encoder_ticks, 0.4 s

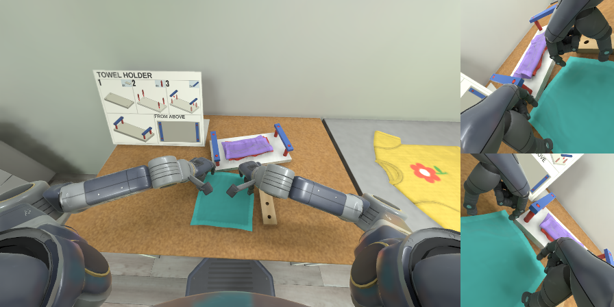R joints 45 50 -96 125 23 -86 54, 383 -57 845, 0 0 -100, 94 33 0, 42, tips 15 8 124, 15 86 126, 6 44 74, -10 41 66, -21 39 60. L joints 55 68 -103 124 38 -66 47, 397 91 845, 0 0 -100, -87 49 0, 42, tips 15 -7 125, 15 -86 126, 6 -44 75, -10 -40 67, -21 -39 60. Torso joints 521. Base. Head 0 52. Camera 108 0 1375, 62 0 -79, 0 -100 0
2558,2621,953,3475,2306,1067,2660,42,15,8,124,15,86,126,6,44,74,-10,41,66,-21,39,60,2672,2816,876,3462,2481,1302,2585,42,15,-7,125,15,-86,126,6,-44,75,-10,-40,67,-21,-39,60,521,0,0,2048,2049,2636

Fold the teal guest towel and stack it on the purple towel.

2586,2607,915,3435,2296,1123,2634,42,15,8,124,15,86,126,6,44,73,-10,41,65,-21,39,60,2663,2790,849,3424,2454,1309,2590,43,15,-7,125,15,-86,126,6,-44,75,-10,-40,67,-21,-40,60,521,0,0,2048,2049,2635
